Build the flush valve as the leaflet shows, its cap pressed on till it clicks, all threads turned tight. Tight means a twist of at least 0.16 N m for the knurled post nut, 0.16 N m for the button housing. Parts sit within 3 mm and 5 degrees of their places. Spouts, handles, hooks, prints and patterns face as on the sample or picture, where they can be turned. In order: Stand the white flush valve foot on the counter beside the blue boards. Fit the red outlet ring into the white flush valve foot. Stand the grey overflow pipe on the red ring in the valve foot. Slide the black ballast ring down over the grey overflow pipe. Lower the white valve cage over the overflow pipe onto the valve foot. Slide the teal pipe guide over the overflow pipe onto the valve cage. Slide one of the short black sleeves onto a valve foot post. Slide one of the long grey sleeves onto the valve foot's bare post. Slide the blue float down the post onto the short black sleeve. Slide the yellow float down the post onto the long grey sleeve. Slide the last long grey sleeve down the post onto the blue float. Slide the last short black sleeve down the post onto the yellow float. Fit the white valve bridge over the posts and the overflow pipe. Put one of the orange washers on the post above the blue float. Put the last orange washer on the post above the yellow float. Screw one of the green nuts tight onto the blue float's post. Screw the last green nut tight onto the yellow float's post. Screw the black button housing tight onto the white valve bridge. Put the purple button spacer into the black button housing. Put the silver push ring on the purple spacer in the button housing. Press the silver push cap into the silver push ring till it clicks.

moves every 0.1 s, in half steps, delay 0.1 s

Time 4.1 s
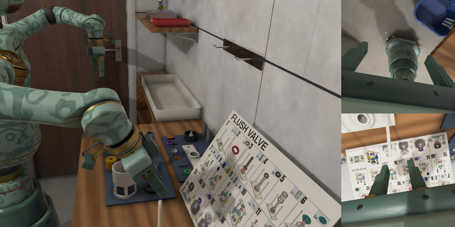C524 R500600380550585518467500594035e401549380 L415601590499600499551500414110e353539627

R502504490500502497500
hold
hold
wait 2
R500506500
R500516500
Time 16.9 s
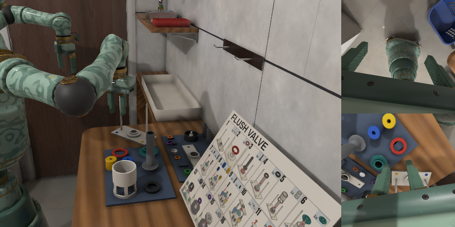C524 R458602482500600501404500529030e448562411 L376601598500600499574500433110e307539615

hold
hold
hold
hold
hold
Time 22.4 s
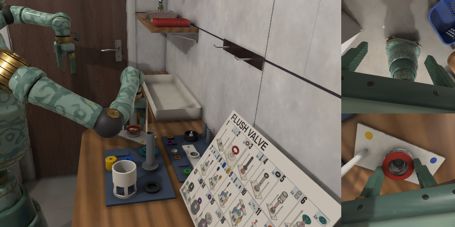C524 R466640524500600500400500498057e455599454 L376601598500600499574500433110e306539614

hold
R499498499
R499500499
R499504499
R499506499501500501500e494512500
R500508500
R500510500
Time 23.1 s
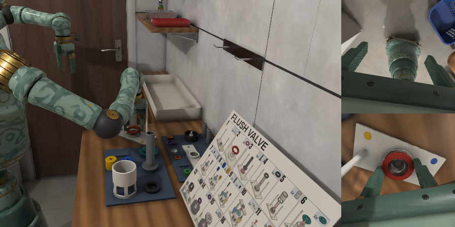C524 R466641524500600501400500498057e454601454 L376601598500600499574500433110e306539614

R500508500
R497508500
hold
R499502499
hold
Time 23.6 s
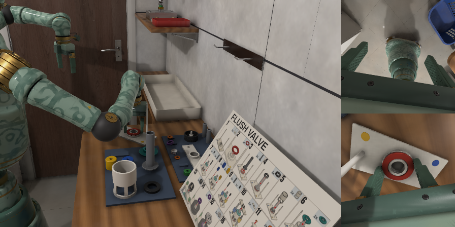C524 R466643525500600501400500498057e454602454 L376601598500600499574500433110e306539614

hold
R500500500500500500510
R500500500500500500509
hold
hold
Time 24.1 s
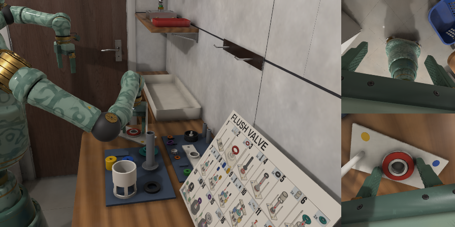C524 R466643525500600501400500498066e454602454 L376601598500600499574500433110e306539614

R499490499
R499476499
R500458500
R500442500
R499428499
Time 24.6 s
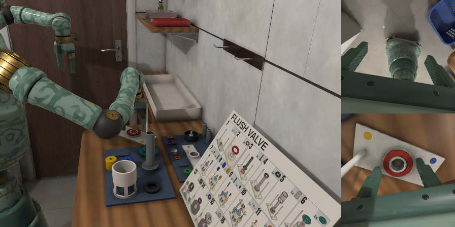C524 R466636525500600501400500498066e457597454 L376601598500600499574500433110e306539614

R499420499
R500416500
R500416500e518442508
R500418494
R503424486e514434492
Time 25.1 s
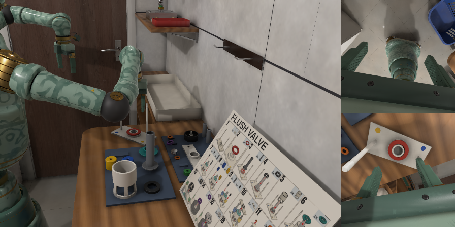C524 R466615524500600501400500498066e462581455 L376601598500600499574500433110e306539614

R511436471e509434472
R517452451e503450453
R523468431
R527484421
R530492419500498500476
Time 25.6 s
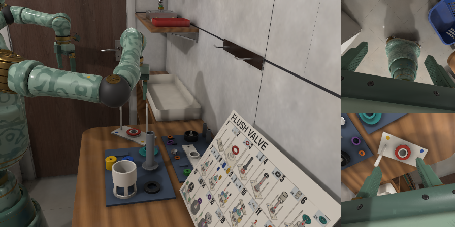C524 R470601512500600501400500498066e462570441 L376601598500600499574500433110e306539614

R530500416
R529506414
R530510416497498500500
R529512417
R529512417
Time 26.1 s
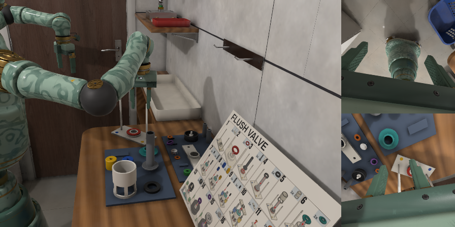C524 R478602489500600501400500496042e454567421 L376601598500600499574500433110e306539614

R529512414500500500500
R529512414500498500500
R527510424
R521510438
R515508458
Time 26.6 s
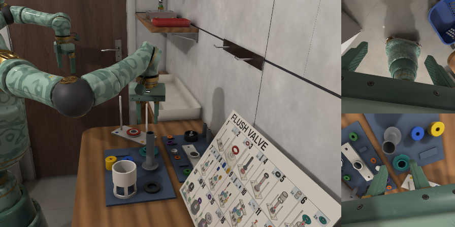C524 R485605469500600501400500495042e446561409 L376601598500600499574500433110e306539614

R508506476
R503504489
R500500494
hold
hold
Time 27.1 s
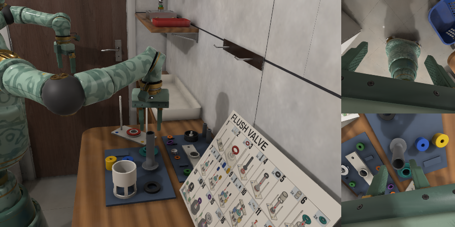C524 R488607463500600500400500495042e443558406 L376601598500600499574500433110e306539614

hold
R500506500
R500516500
R500532500
R499546501
R497546500
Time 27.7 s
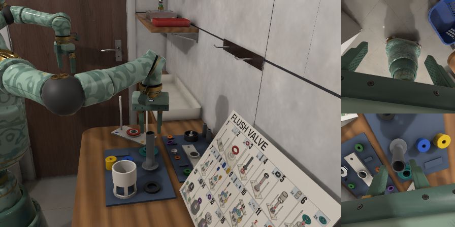C524 R488611463500600500400500495042e443559406 L376601598500600499574500433110e306539614

R499538499
R500526500
R499514501501500499480
hold
R499500499
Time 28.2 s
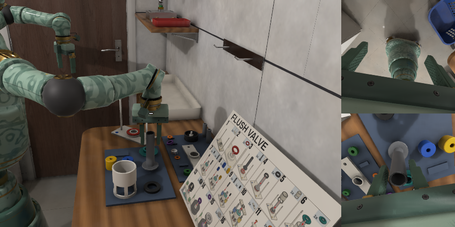C524 R488620463501600501400501495027e443559406 L376601598500600499574500433110e306539614

hold
R499500499500500500494
R499492499
R499484499
R500474500
R499470501
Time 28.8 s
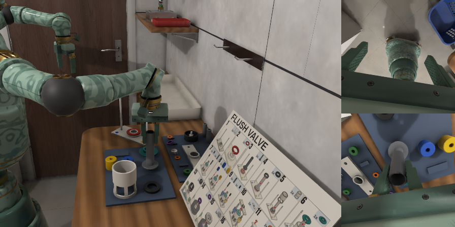C524 R487618463501600501400501495027e443559405 L376601598499600499574500433110e306539614

R493476510
R485482525
R470488553
R457492580
R450496598
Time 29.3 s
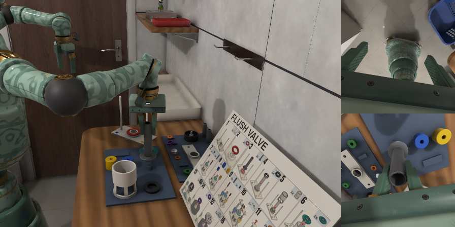C524 R483613471501600501400501495027e447562410 L376601598500600499574500433110e306539614

R449498606
R454500605
R458500601e540534583
R464502598
R471502594
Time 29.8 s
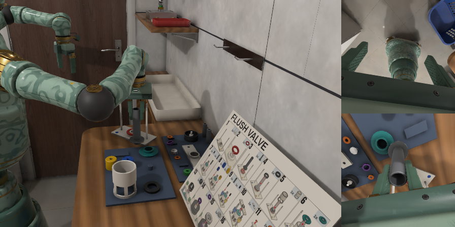C524 R471613499501600501400501495027e459572432 L376601598499600499574500433110e306539614

R477504589
R482504583
R488504569
R493504551
R496504531
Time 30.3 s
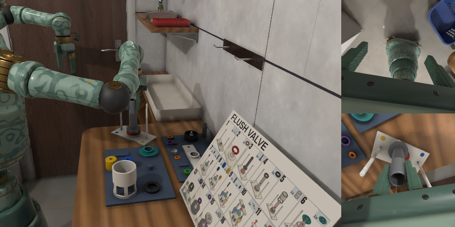C524 R466614520500600500400500495027e463576449 L376601598499600499574500433110e306539614

R498502516
hold
hold
hold
R500502500
R500504500
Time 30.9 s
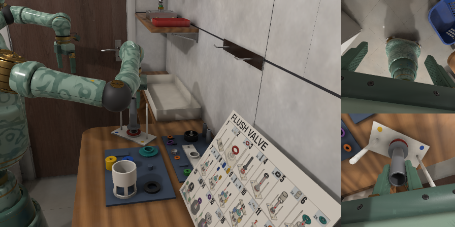C524 R466615525500600501400500495027e463577454 L376601598500600499574500433110e306539614

R499506501
R499508501
R499508499
R499508499
R499508499
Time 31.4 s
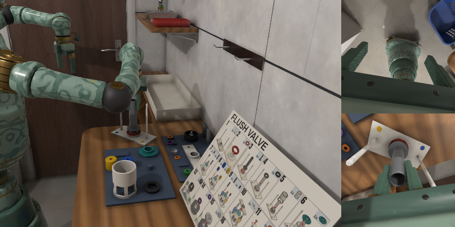C524 R466617525500600501400500495027e463578454 L376601598500600499574500433110e306539614

R500508500
R500508500
R499508499
R499506499
hold
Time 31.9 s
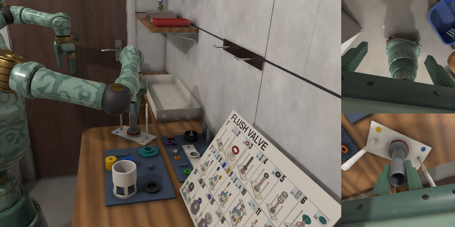C524 R466619525500600501400500495027e462579454 L376601598500600499574500433110e306539614

hold
R500500500500500500510
R500500500500500500508
hold
hold
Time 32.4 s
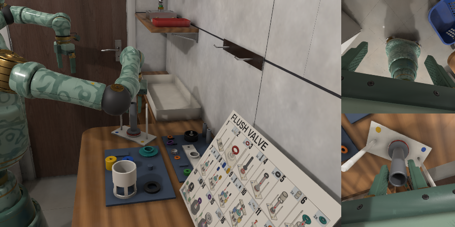C524 R466620525500600501400500495035e462580454 L376601598500600499574500433110e306539614

R499496499
R499486499
R499476499
R499462499
R500452497
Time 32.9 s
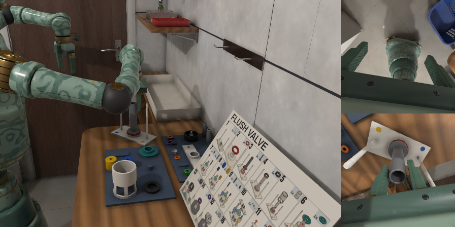C524 R466616525500600501400500495035e463577454 L376601598500600499574500433110e306539614

R503450492497500500500
R506454480494500500500
R511462456492502500500
R519472433486502500500
R523482417482502498500
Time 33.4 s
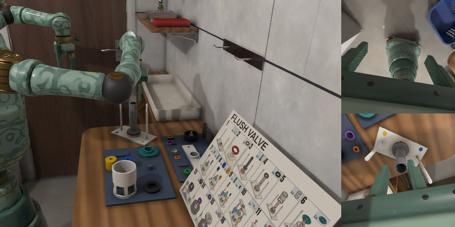C524 R467605520500600497400500496035e463569452 L376601598500600499574500433110e306539614

R526492409480502500524e491466445
R526502406479502501500e489466445
R526508403477502499500e486474444
R526514403477502499500e484484449
R526518406479502501500
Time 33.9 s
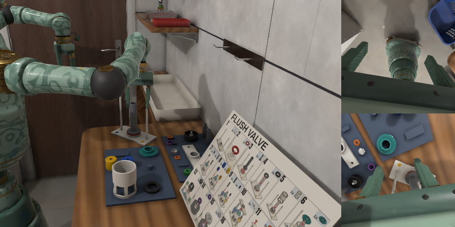C524 R475605493501597477400500498059e460561434 L376601598500600499574500433110e306539614

R526520406479502498500
R526524406479502498500
R526524406477502499500
R526526406477502499500
R525528407480502500500
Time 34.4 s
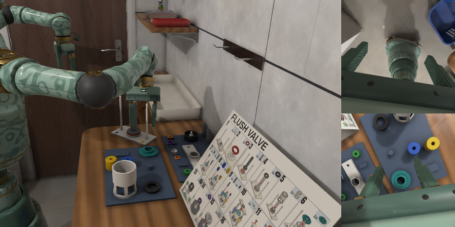C524 R482611467500591458400500500059e455563422 L376601598500600499574500433110e306539614

R526528409480502500500
R528530407479502498500
R525532410479502498500
R519538424483502500500
R517544442487502501500
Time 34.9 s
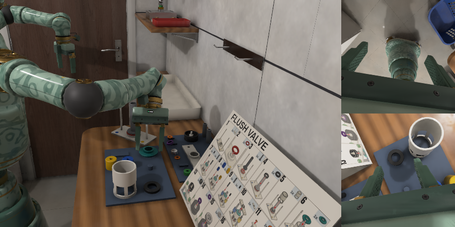C524 R489620442499582442400500502059e450565414 L376601598500600499574500433110e306539614

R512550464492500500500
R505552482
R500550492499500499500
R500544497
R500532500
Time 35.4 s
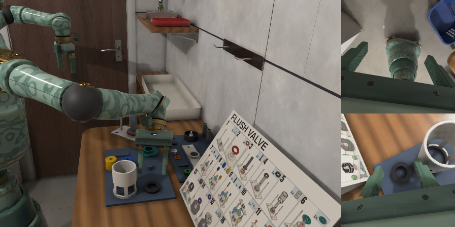C524 R491633435498578438400500503059e451567415 L376601598500600499574500433110e306539614

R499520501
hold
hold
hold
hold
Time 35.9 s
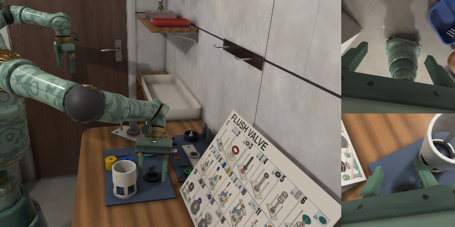C524 R491637435499578438400500503059e451567416 L376601598500600499574500433110e306539614

R500484500
R500466500
R500450503500498500500
R498440507500496500500
R498442516500492500500
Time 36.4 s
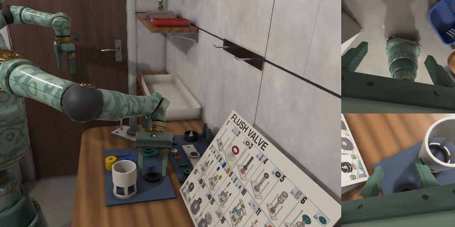C524 R491631435499578438400500502059e450566414 L376601598500600499574500433110e306539614

R498452524500488500507
R499478528497484500500
R499508531497484500500
R498534532500484500500
R498548532500484500500
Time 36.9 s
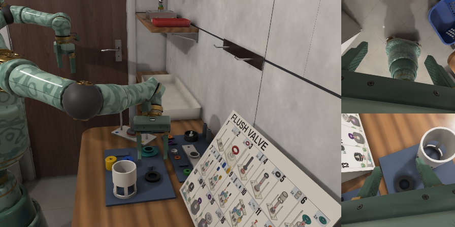C524 R491623443508578438401501489066e451566416 L376601598500600499574500433110e306539614

R499554528500486500500
R498554521500488500500
R498540513
R498524507503496500500e505498509
R500510503
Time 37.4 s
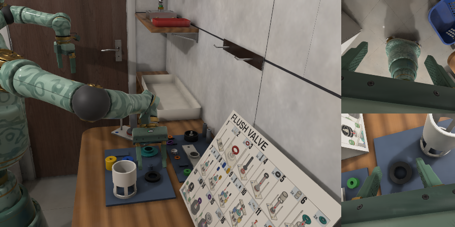C524 R491636449514578439402500479066e454569421 L376601598500600499574500433110e306539614

hold
R499500499
hold
hold
R500504500
R500512500
